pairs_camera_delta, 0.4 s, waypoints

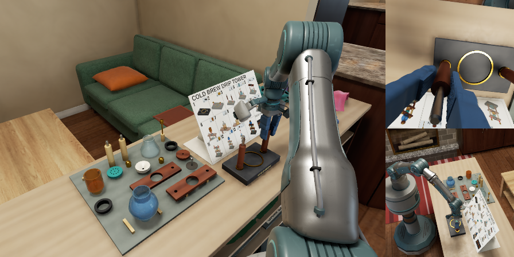R 291 28 1018, 0 83 56, -85 29 -43, 24. Base. Camera 713, 0 -83 -56

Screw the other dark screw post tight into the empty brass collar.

position x=-1 y=-7 z=+10 rotation rx=+0.3 ry=+45.9 rz=+31.0 grip=-6 | base forward=+0 left=+0 turn_left=+0.0
